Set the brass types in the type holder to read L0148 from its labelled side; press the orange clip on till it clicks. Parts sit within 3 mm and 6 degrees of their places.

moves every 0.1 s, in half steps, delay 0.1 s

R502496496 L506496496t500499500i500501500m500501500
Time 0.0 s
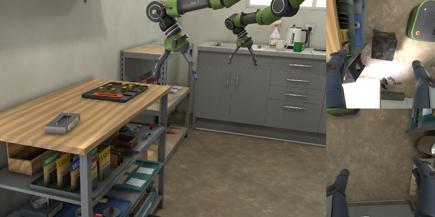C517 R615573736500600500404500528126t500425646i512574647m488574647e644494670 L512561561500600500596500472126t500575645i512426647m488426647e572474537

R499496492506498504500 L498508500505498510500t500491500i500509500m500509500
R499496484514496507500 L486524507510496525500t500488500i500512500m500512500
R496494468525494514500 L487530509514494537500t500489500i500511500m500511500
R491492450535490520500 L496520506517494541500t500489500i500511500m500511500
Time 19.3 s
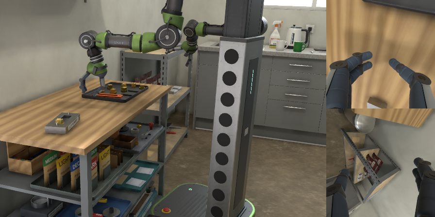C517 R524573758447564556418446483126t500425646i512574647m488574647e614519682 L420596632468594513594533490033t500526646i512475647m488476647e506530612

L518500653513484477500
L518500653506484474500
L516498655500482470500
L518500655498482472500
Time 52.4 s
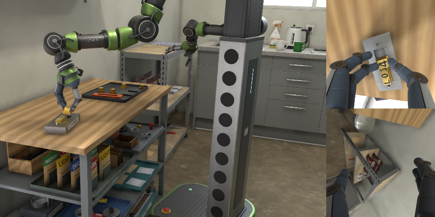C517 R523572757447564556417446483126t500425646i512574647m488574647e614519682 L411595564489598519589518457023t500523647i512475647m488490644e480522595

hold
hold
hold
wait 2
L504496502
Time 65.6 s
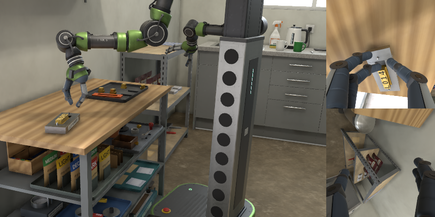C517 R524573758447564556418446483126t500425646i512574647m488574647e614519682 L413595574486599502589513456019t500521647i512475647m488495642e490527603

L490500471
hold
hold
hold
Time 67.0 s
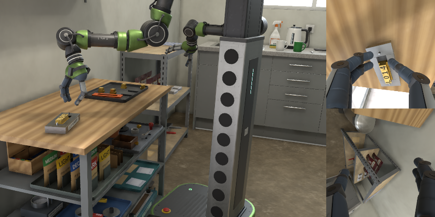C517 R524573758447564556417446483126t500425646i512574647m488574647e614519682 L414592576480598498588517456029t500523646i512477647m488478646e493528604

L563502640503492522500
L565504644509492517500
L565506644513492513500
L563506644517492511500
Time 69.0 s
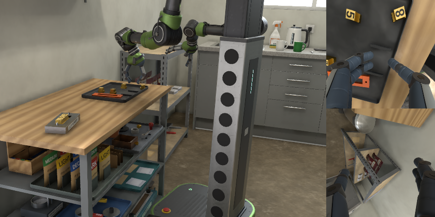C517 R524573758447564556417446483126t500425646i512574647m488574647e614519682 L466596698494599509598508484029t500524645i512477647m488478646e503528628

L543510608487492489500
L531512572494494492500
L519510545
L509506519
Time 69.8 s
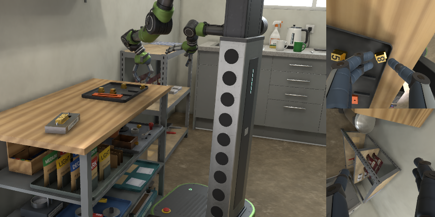C517 R524573758447564556418446483126t500425646i512574647m488574647e614519682 L475599721503600500599497489029t500524645i512477647m488478646e495519650

hold
hold
hold
L500500494
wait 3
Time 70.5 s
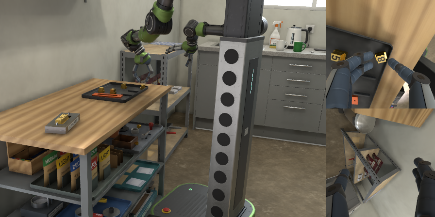C517 R524573758447564556418446483126t500425646i512574647m488574647e614519682 L474599720503600500599497489029t500524645i512477647m488478646e495519649

hold
L500514500
L500528500
L500534500498500500500
L500530498
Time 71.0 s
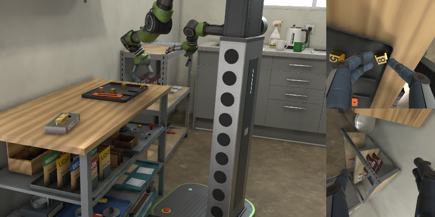C517 R524573758447564556418446483126t500425646i512574647m488574647e614519682 L474601720503600500599497489029t500524645i512477647m488478646e494519650

L500518498
hold
hold
L502500498
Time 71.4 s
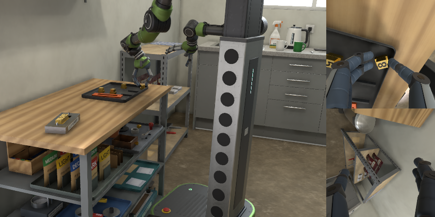C517 R524573758447564556418446483126t500425646i512574647m488574647e614519682 L474605721503600499599497489029t500524645i512477647m488478646e493517653

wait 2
L500500498502500500500
L498500496
L496500494
L492500495
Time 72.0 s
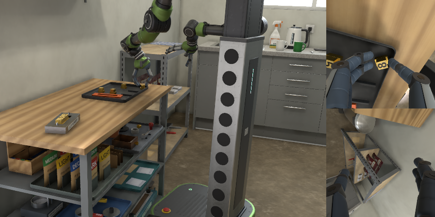C517 R524573758447564556418446483126t500425646i512574647m488574647e614519682 L474606720503600499599497489029t500524645i512477647m488478646e493517652

L492500497
L492500497
hold
L498502498
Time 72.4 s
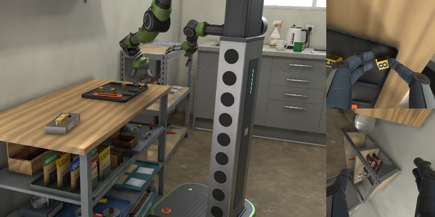C517 R524573758447564556418446483126t500425646i512574647m488574647e614519682 L473606720503600500599497489029t500524646i512477647m488478646e493517653

hold
L502500498
hold
hold
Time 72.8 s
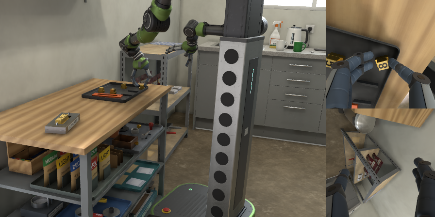C517 R524573758447564556418446483126t500425646i512574647m488574647e614519682 L472606720503600500599497489029t500524646i512477647m488478646e492517653

hold
Lt500494501m500504501
Lt500493500m500508498
Lt500492499m500509497
Lt500491498m500509497
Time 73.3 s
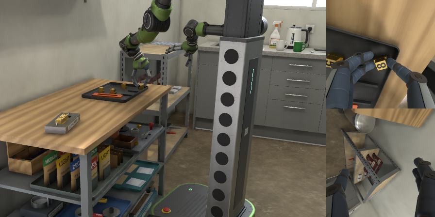C517 R524573758447564556418446483126t500425646i512574647m488574647e614519682 L473606720503600500599497489022t500519646i512477647m488483646e492517653

Lt500490497m500508497
Lt500490497m500508497
Lt500490497
Lm500509497
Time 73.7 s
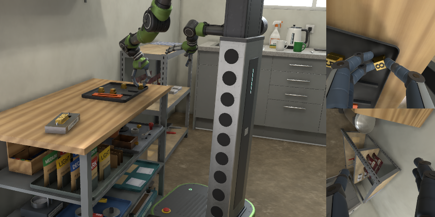C517 R524573758447564556418446483126t500425646i512574647m488574647e614519682 L473606720503600500599497489017t500515645i512477647m488483645e492517653

hold
Lm500511496
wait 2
L500488498
L500476498
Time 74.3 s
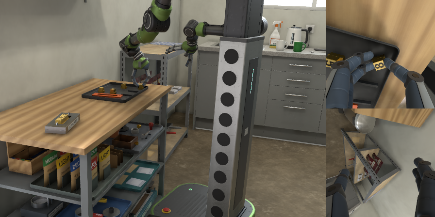C517 R524573758447564556418446483126t500425646i512574647m488574647e614519682 L473606720503600500599497489017t500514645i512477647m488482645e492517653

L499460492
L497450484
L488452465504502502500
L478462441506504504500
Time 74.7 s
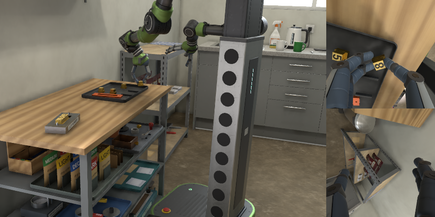C517 R524573758447564556418446483126t500425646i512574647m488574647e614519682 L472600719503600500599497489017t500514645i512477647m488482645e494519650

L466476410513506509500
L457488384517508515500
L451496365521508521500
L449498357522510527500
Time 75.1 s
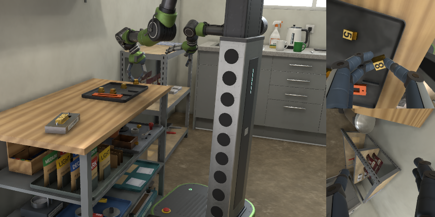C517 R524573758447564556418446483126t500425646i512574647m488574647e614519682 L466596704497600508599504485017t500514645i512477647m488482645e499525635

L449496353518510527500
L449496355512510527500
L447498357504508528500
L447498357498508526500
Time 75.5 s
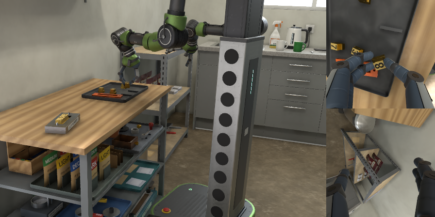C517 R524573758447564556418446483126t500425646i512574647m488574647e614519682 L456595679483597519596520481017t500514645i512477647m488482645e510530616

L445498357494506524500
L445498357489506523500
L445500357483506521500
L445500357481506517500
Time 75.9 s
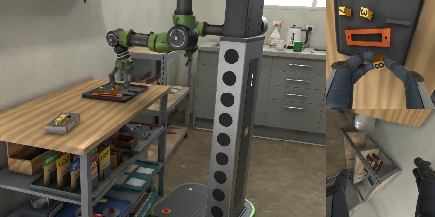C517 R524573758447564556418446483126t500425646i512574647m488574647e614519682 L447595655471594517591533476017t500514645i512477647m488482645e521531607

L443498357479506511500
L443498357476506507500
L441498357476506503500
L441498357476506502500
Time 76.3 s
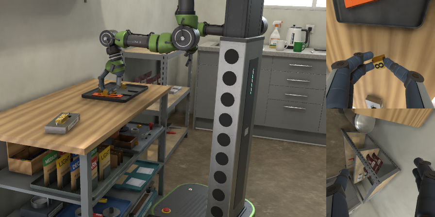C517 R524573758447564556418446483126t500425646i512574647m488574647e614519682 L437595631465593508588536469017t500514645i512477647m488482645e524530608

L441498357478508497500
L439498358480508493500
L439498358483508489500
L439498356487508485500
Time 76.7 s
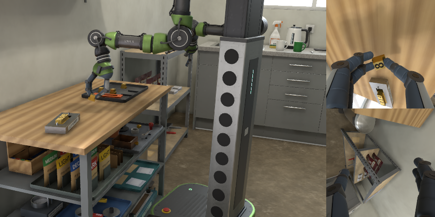C517 R524573758447564556418446483126t500425646i512574647m488574647e614519682 L427595607467595499587530461017t500514645i512477647m488482645e517531610

L439496356493510478500
L439496358496510474500
L444496371500510474500
L453498389502508476500
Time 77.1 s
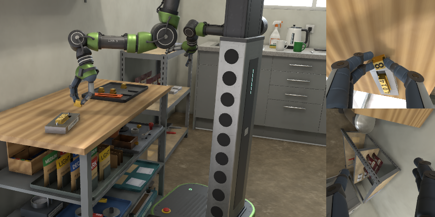C517 R524573758447564556418446483126t500425646i512574647m488574647e614519682 L417595583479598497588517455017t500514645i512477647m488482645e501529608

L465500418503506482500
L479500445501504488500
L490500471
hold
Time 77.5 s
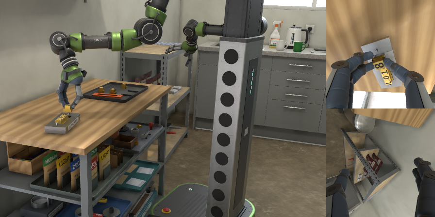C517 R523572758447564556417446483126t500425646i512574647m488574647e614519682 L412595569490599500587509452017t500514645i512477647m488482645e485525601

hold
hold
hold
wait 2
L502498502
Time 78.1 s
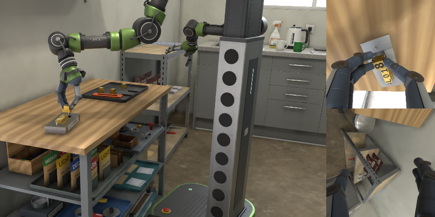C517 R524573758447564556417446483126t500425646i512574647m488574647e614519682 L411596568490600500587509452017t500514645i512477647m488482645e483524600

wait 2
L500498504498500502500
L500502506
L500508506498500502500
L500514504
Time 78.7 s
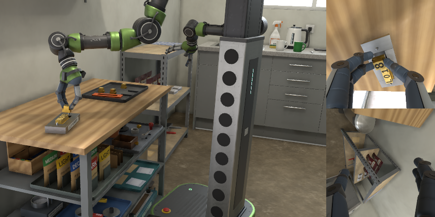C517 R524573758447564556417446483126t500425646i512574647m488574647e614519682 L411596569489599499587509452017t500514645i512477647m488482645e484524601

L502516500
L502516498
L502514498
L502510500
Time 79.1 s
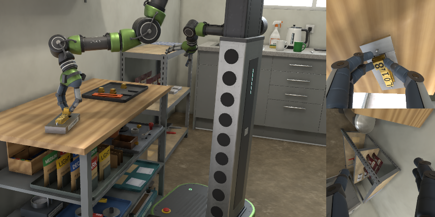C517 R524573758447564556417446483126t500425646i512574647m488574647e614519682 L411599569489599499587509452017t500514645i512477647m488482645e483524601

hold
L504502500
L506500500
L506500500
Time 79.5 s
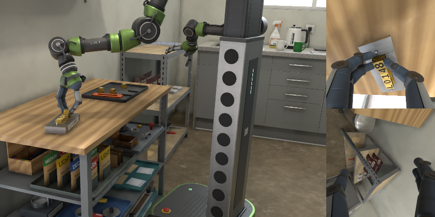C517 R524573758447564556417446483126t500425646i512574647m488574647e614519682 L411600569489599499587509452017t500514645i512477647m488482645e483524601

L502502500500500494500
L498504500499500488500
L496506500499500484500
L496508502497500484500
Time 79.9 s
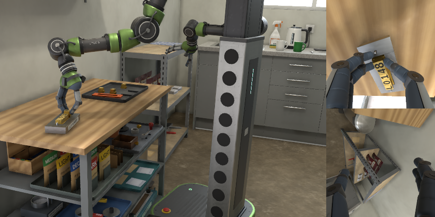C517 R524573758447564556418446483126t500425646i512574647m488574647e614519682 L411601569492600499588506452017t500513645i512477647m488482645e481523600

L498508502
hold
hold
L502498500
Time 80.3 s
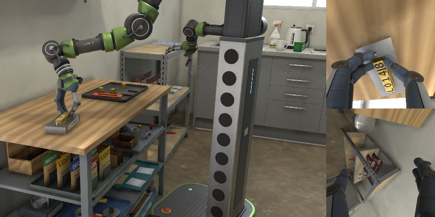C517 R523573758447564556417446483126t500425646i512574647m488574647e614519682 L410603569499600497588500452017t500513645i512477646m488482645e475521599

Lm500509497
hold
hold
L502498498
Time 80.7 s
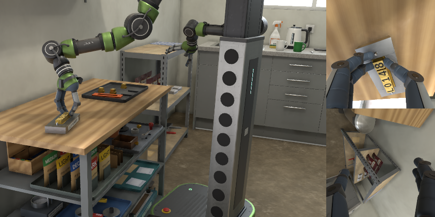C517 R524573758447564556418446483126t500425646i512574647m488574647e614519682 L410603569499600497588500452017t500513645i512477647m488482646e475520599

L502500496
hold
L502500496
hold
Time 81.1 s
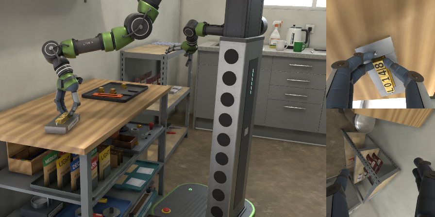C517 R524573758447564556417446483126t500425646i512574647m488574647e614519682 L410603569499600497588500452017t500513645i512478646m488482646e475520599

hold
hold
L502500500500500500500t500494498m500507498
Lt500498499m500502499
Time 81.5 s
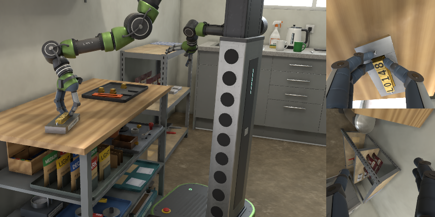C517 R524573758447564556418446483126t500425646i512574647m488574647e614519682 L410603568499600497588500452017t500513645i512478646m488482646e475520599

Lt500501500i500499500m500499500
Lt500502500i500498500m500498500
Lt500503500i500496500m500497500
Lt500505500i500494500m500496500
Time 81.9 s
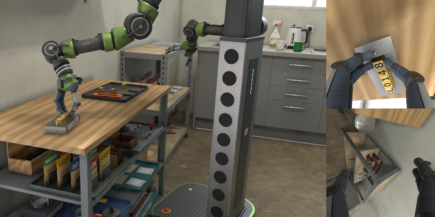C517 R524573758447564556418446483126t500425646i512574647m488574647e614519682 L410603568499600498588500452019t500515645i512477646m488480646e475520599

Lt500519500i500485500m500488500
Lt500526499i500479500m500485500
Lt500526499i500479500m500490501
Lt500513499i500483499m500495500
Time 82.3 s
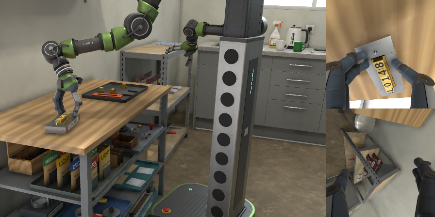C517 R524573758447564556418446483126t500425646i512574647m488574647e614519682 L410603568499600498588500452054t500535645i512462646m488467646e475520599

L502498500t500499500
L502490500498500504500t500494501i500497500m500499500
L502478504497498508500t500494501i500508501
L507466514495494516500i500513501
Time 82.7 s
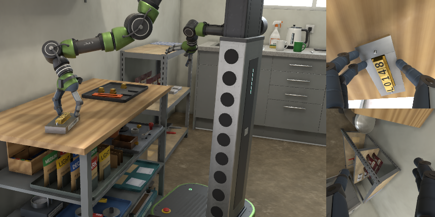C517 R524573758447564556417446483126t500425646i512574647m488574647e614519682 L410602568498600497588500452064t500539645i512450646m488465646e475520599

L510460529494486524500i500513501
L515470553496474530500
L521482579500460534500
L527492607508446536500
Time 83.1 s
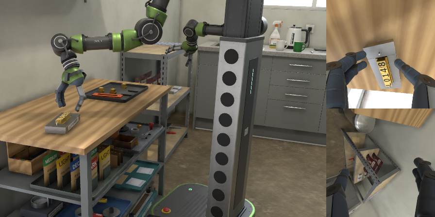C517 R524573758447564556417446483126t500425646i512574647m488574647e614519682 L411597574484599493591512461056t500537645i512464647m488465646e485525603

L530498624516438533500
L531502636526432526500
L529504640533432518500
L527504641536430504500
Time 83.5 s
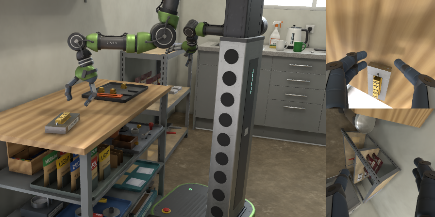C517 R524573758447564556417446483126t500425646i512574647m488574647e614519682 L415597595469595493595531498055t500537645i512465647m488465646e500529608

L527502641538430492500
L525502643533430478500
L523502643528430470500
L521504645522428465500
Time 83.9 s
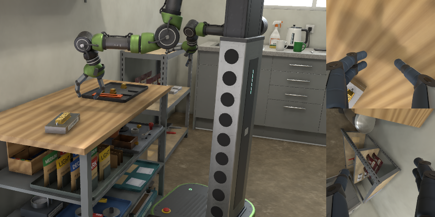C517 R524573758447564556418446483126t500425646i512574647m488574647e614519682 L420597619475597499588523542055t500537645i512465647m488465646e504530610

L523504645514426465500
L525502645508426469500
L527502645504426476500
L527502643503426484500
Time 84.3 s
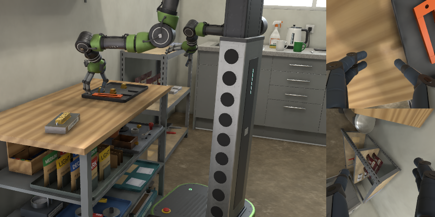C517 R524573758447564556417446483126t500425646i512574647m488574647e614519682 L424598643494600499565504576055t500537645i512465647m488465646e500529613

L525504639501428492500
L522508623502436498500
L518512601502446500500
L512514569502462502500
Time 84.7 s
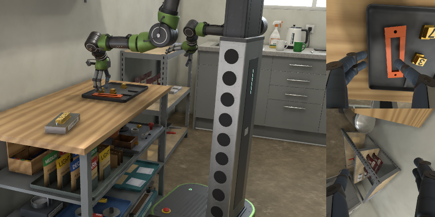C517 R524573758447564556417446483126t500425646i512574647m488574647e614519682 L428599666500600498530502595055t500537645i512465647m488465646e501529616

L507514544502476502500
L503510522502488502500
hold
hold
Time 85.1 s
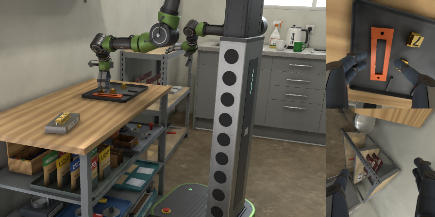C517 R524573758447564556418446483126t500425646i512574647m488574647e614519682 L429602674500600498516502599055t500537645i512465647m488465646e502529618

hold
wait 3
L502498496
hold
hold
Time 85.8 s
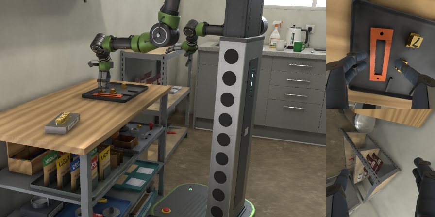C517 R524573758447564556418446483126t500425646i512574647m488574647e614519682 L429602674500600499516501599055t500537645i512465647m488465646e502529618

hold
L504506498
L506512498500498500500
L510518495
L510520495
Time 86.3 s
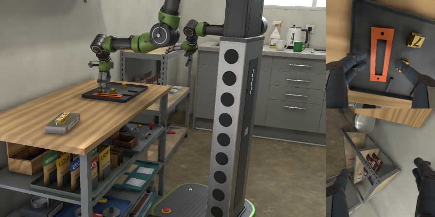C517 R524573758447564556418446483126t500425646i512574647m488574647e614519682 L430603673500600499516501599055t500537645i512465647m488465646e502529617

L508524496
L504526498
L502524498
L502520500
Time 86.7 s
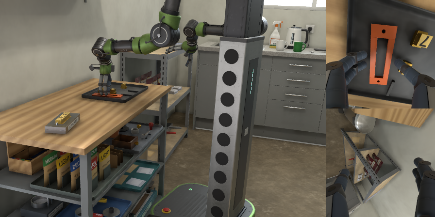C517 R524573758447564556418446483126t500425646i512574647m488574647e614519682 L431607673500600499515501599055t500537645i512465647m488465646e502529617

L502512500
hold
hold
hold
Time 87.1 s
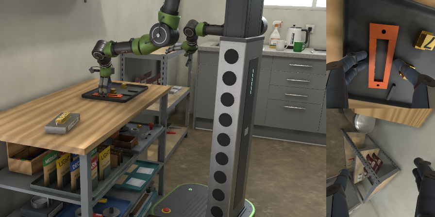C517 R524573758447564556418446483126t500425646i512574647m488574647e614519682 L431609673500600499515501599055t500536645i512465647m488465646e502529618

hold
Lt500495500i500505500m500505500
hold
Li500505500m500505500
Lt500495500i500505500m500505500
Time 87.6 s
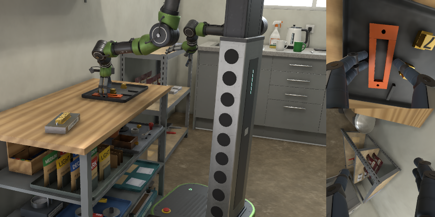C517 R524573758447564556418446483126t500425646i512574647m488574647e614519682 L431609673500600499515501599050t500534645i512467647m488468647e502529618

Lt500495500i500505500m500505500
Lt500500501i500505500m500499500
Lt500497499i500502499m500502499
Lt500493499i500505499m500505499
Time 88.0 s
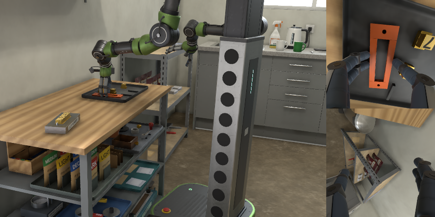C517 R524573758447564556418446483126t500425646i512574647m488574647e614519682 L431609673500600499515501599045t500533646i512471647m488470647e502529618

Lt500488497i500508498m500509498
hold
L502496498t500488497i500509498
L502484498t500489498m500509499
L502468498
L500450496m500509498
